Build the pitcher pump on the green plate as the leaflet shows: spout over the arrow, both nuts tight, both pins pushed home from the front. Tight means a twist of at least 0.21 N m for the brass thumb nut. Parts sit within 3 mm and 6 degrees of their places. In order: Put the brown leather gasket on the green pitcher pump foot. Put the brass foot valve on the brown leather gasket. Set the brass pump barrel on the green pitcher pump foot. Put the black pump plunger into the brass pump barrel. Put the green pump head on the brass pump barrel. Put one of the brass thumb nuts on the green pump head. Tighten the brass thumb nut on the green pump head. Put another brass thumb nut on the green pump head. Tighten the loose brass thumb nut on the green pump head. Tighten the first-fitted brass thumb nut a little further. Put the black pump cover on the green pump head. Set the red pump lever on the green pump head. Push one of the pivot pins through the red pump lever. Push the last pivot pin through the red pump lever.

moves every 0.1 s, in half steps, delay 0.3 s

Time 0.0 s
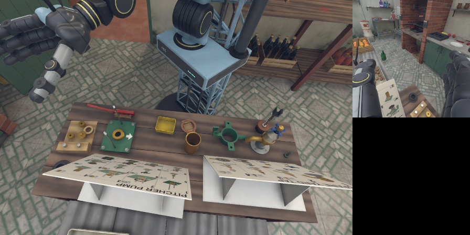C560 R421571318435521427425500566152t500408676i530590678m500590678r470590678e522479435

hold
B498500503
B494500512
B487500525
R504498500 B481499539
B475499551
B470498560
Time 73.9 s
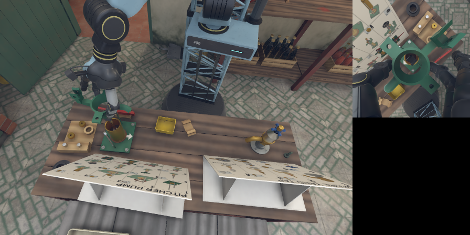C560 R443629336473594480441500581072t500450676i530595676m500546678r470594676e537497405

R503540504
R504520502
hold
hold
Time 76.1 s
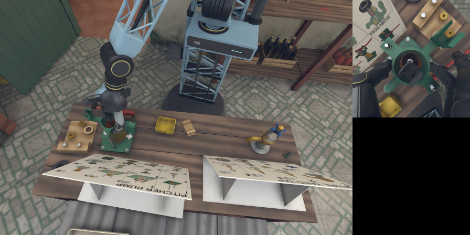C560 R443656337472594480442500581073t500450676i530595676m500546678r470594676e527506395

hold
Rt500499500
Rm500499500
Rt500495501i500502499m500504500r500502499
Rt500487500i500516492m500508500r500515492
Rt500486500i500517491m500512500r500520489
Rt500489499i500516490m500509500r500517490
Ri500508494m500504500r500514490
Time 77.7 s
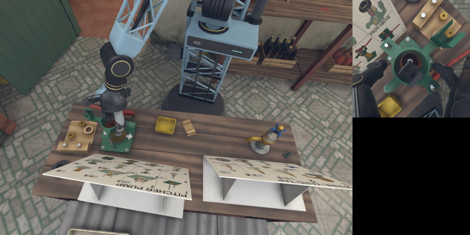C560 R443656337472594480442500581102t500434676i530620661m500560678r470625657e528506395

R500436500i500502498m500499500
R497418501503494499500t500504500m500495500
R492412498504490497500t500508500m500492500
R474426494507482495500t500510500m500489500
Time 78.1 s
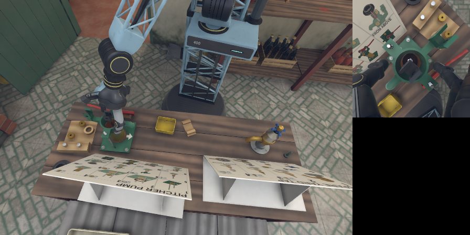C560 R443650337472594480442500581099t500437676i530624657m500560678r470624657e531503398

R455450487508476493500t500510500m500489500
R433486479508470493500m500488500
R415510473508466493500t500506500m500488500
R402530468511464492500t500508500m500488500e396558468
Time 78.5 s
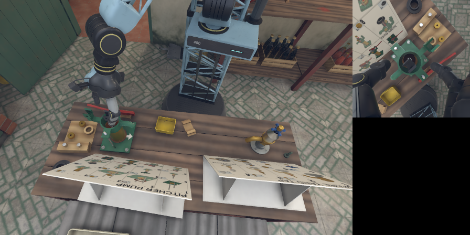C560 R440634336476595480434499575083t500445676i530625657m500550678r470624657e531500404

R396538468510466494500t500510500m500489500e390570465
R394544471510466494500t500512500m500495500
R399546476509466495500t500512500m500495500
R405550490509464495500t500501500m500498500
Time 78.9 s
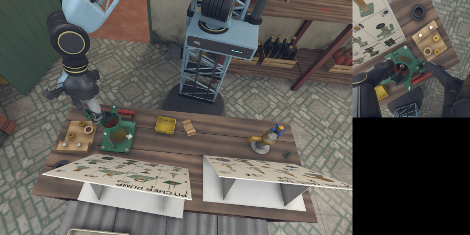C560 R423636330486597483418498558060t500453676i530625657m500536678r470624657e512510397

R411558506510466498500t500506499i500497503m500486497r500498501
R420566524510466498500t500502500i500500501m500499500r500500499
R432576532510466498500t500505500r500501499
R447586532512464499500t500502500m500502501
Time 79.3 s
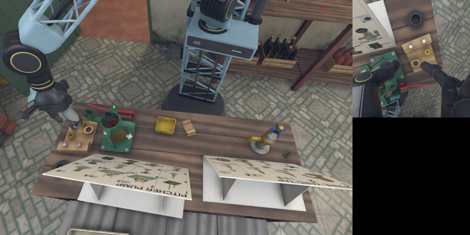C560 R404646327493599488407498536045t500462676i530625657m500530678r470624657e492527392

R460592527511466501500t500510497i500498502m500486495r500497503
R477588516510470503500t500503500i500501499m500501500r500500501
R489578508508476502500
R496558503506482501500
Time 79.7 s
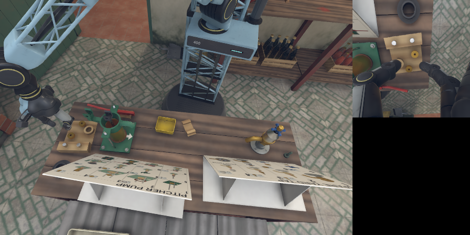C560 R391661333497600495401498512038t500466676i530624658m500527678r470625657e479542391

R500540500504488502500
R500520500r500501499
hold
R500500500500500500500
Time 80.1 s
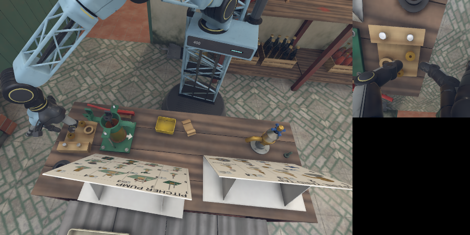C560 R388676334497600500400497496036t500469676i530623658m500528678r470624658e475551388

hold
hold
R502506501
R502514501
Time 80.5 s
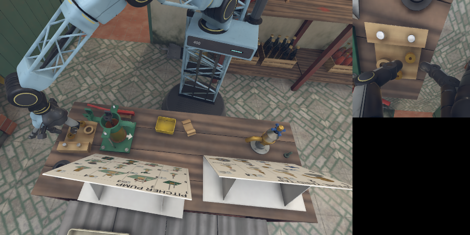C560 R388678334497600500400497494037t500469676i530623658m500529678r470623658e475551388

R500524500
R500530500501498498500
R500532500
R500532500
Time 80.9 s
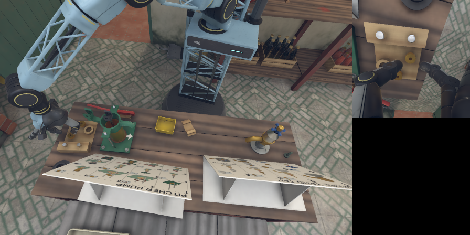C560 R388679334497600500400497494037t500469676i530623658m500529678r470623658e475553388

R500524500
R500516500
R500506500
hold
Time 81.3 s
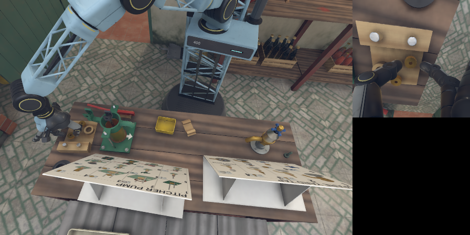C560 R388686334498600500400498493037t500469676i530623658m500529678r470623658e473557387

hold
Rt500502500m500499500
Rt500505500m500495500
Rt500508500m500492500
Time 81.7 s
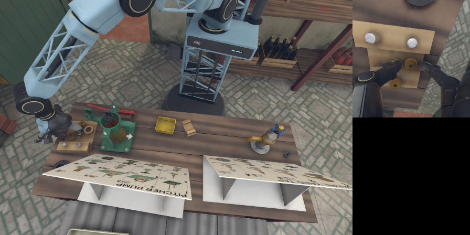C560 R388687334498600500400498493037t500469676i530623658m500529678r470623658e473557387

Rt500510500m500490500
Rt500505499i500500499m500493498r500500499
Rt500512495i500497502m500481492r500497502
Rt500520491i500494505m500468484r500494505
Rt500521490i500494505m500467484r500494505
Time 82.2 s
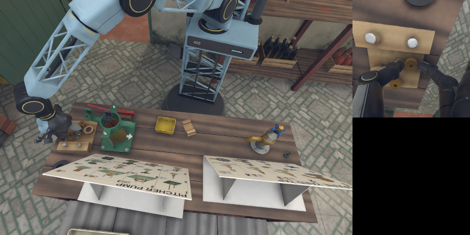C560 R388687334498600500400498493026t500475676i530623659m500524679r470623659e473557387

Rt500523491i500495504m500466484r500495504
Ri500495503r500495503
Ri500496503r500496503
Ri500497502r500497502
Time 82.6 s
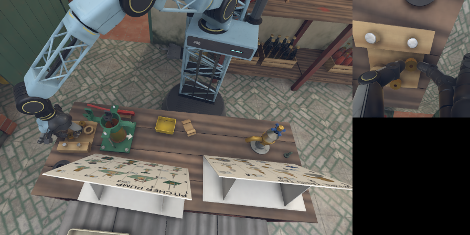C560 R388687334498600500400498493023t500476675i530613667m500522677r470613667e473557387

Ri500496503r500496503
Ri500498501r500498501
R500496500
R500490500
R500476500
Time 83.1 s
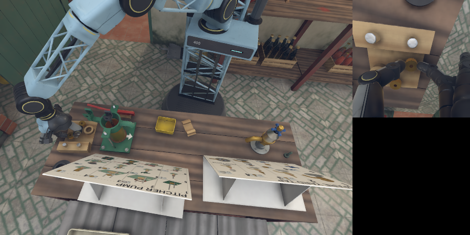C560 R388687334498600500400498493023t500476675i530608670m500522677r470608670e473557387

R502458501500502500500
R502438501
R500420500500504500500
R500402500500504500500
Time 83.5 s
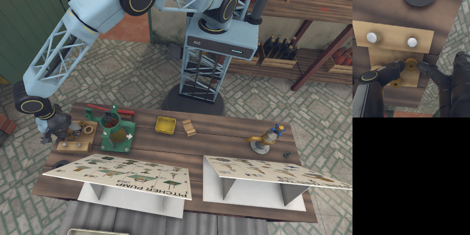C560 R388684334498600500400498493023t500476675i530603674m500522677r470603674e474555387

R501390498500506500500
R504386500500506500500
R504386500501506498500
R515392505501506498500
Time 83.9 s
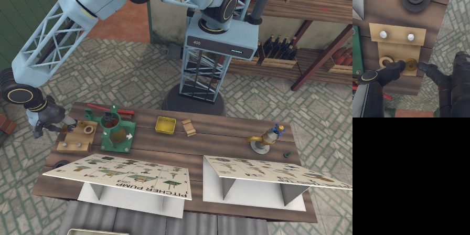C560 R388668334497600500400497496023t500476675i530602674m500522677r470602674e478545390

R529402509500506500500
R550414515500508500500
R568422519503508499500
R581432526503506499500
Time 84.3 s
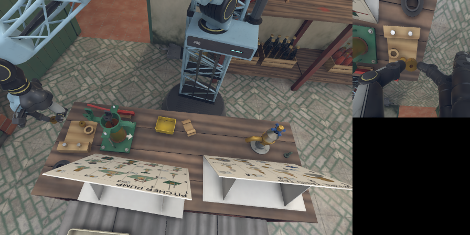C560 R390646335497600500400497500023t500476675i530602674m500522677r470602674e484533394

R591440528501506498500
R594454530501506498500
R597472529501506498500
R600494528503506499500
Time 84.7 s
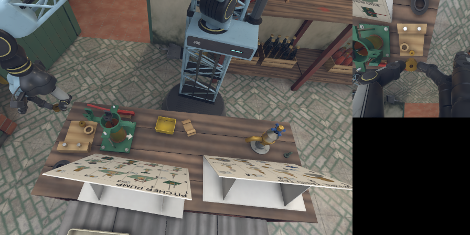C560 R404631339497600500400497505023t500476675i530602674m500522677r470602674e498517400

R601514531503506499500
R596530531503506499500
R589542527501506498500
R576544523
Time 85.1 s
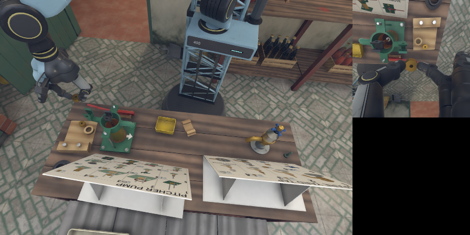C560 R424626345497600500401497510023t500476675i530602674m500522677r470602674e512505406

R556542518501504498500
R535534510
R516526503
R506516501
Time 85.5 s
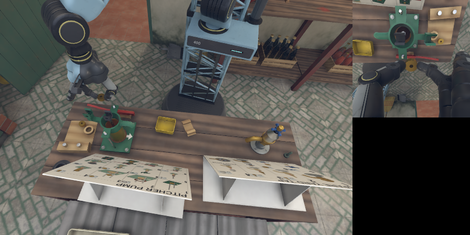C560 R441634351497600501401497513023t500476675i530602674m500522677r470602674e519500408

hold
hold
hold
R500502500
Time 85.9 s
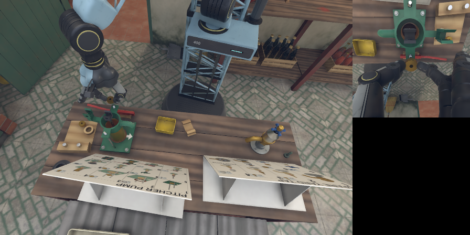C560 R444639351497600501401497514023t500476675i530602674m500522677r470602674e519501407

R500506500
R502512501
R503516499
R503520499
R501522498
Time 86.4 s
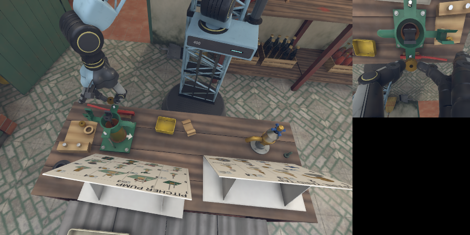C560 R444640351498600501401497514023t500476675i530602674m500522677r470602674e519501407

R500522500
R499522502
R499518502
R500514500
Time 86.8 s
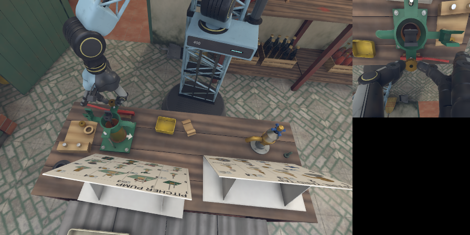C560 R444644351498600501401498514023t500476675i530602674m500522677r470602674e518503405

R500508500
R500506500
hold
hold
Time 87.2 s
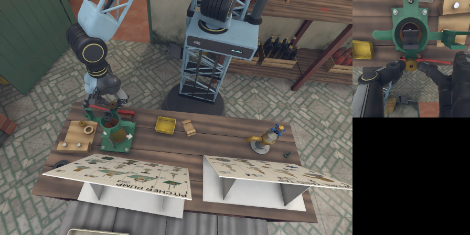C560 R444648351498600501401498514023t500476675i530602674m500522677r470602674e516504404

R500500500500516500500
R500500500500536500500
R500502500500560500500
R500502500500574500500
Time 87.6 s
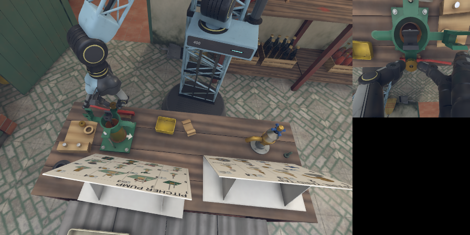C560 R444648351498600501401497515023t500476675i530602674m500522677r470602674e517504403

R500500500500568500500
R500502500500552500500t500517494i500504497m500473489r500504497
R500502500500528500500t500506498i500502499m500490497r500502499
Rt500499500i500501500m500500501r500501500
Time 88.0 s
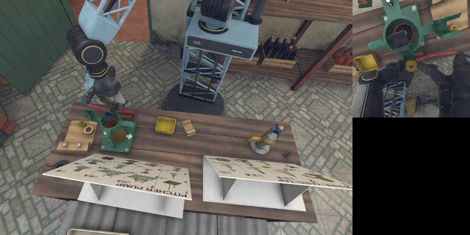C560 R444648351498600502416497554023t500476675i530602674m500522677r470602674e520506399

Rm500501500
Rt500499500
R500500500500500500500t500499500i500499500m500500499r500499500
R500500500t500497500i500504498m500502500r500504498
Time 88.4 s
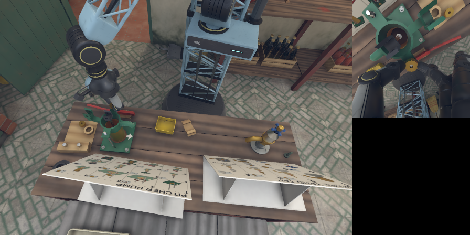C560 R444648351499600502427497569026t500475675i530602674m500524678r470602674e521506397

Rt500495500i500505497m500504500r500505497
Rt500496500
Ri500507495m500502500r500507495
R500500500500494500500i500512491r500512491
R499498502498462499500i500512491r500512491
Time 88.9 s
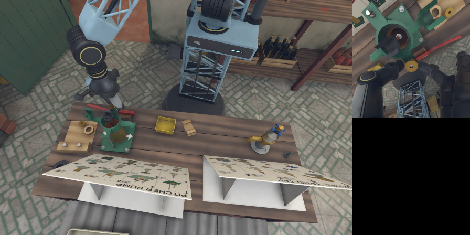C560 R444648351499600502427497569033t500471675i530606672m500527678r470606672e521507397

R499498502496430498500i500512491r500512491
R496498505496438498500t500499500i500508493r500508493
R491500505
R480502490m500501500
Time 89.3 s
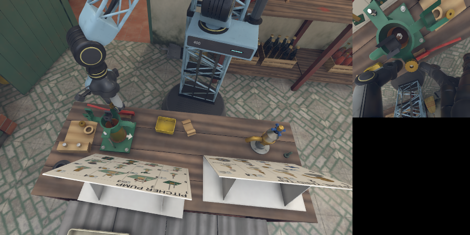C560 R444648351499600502417498556035t500470675i530617663m500528678r470617663e519505400

R467500477i500502499r500502499
R452500479
R447500495500500500500t500502500
R455500520t500503500
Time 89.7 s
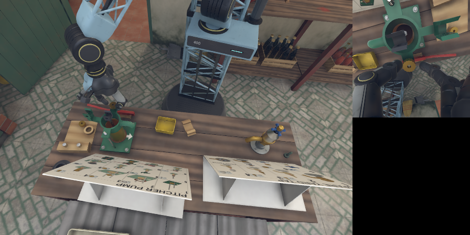C560 R441648351499600500407499538038t500467676i530624658m500529678r470624658e515507400

R466500539
R488500552t500504499
R511500561t500503500
R535500548
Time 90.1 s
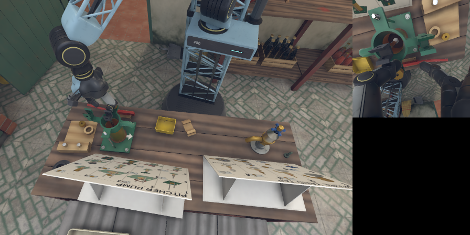C560 R432648350499600500407499538039t500467676i530625657m500529678r470625657e510509400

R548502530t500497501
R550502502t500496501
R549502481t500494501
R532500460
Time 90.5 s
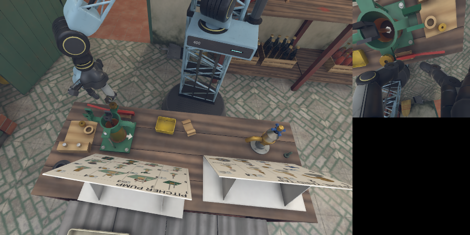C560 R434648360499600500408499538032t500474675i530625657m500529678r470625657e513505405

R514500447t500494501
R489500444
R470500452
R455500474
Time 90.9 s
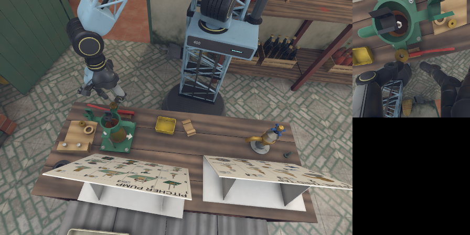C560 R443648357499600500407499537037t500468676i530625657m500529678r470625657e517504403

R450498494t500502500
R456500519t500503499
R466500539t500504499
R488500552t500505499
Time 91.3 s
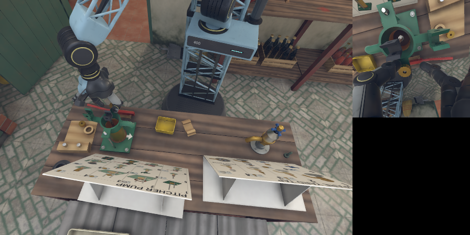C560 R436648348499600501407499538041t500465677i530625657m500529678r470625657e512509399

R512500559t500504499
R536498550
R548502530t500497501
R550502502t500496501
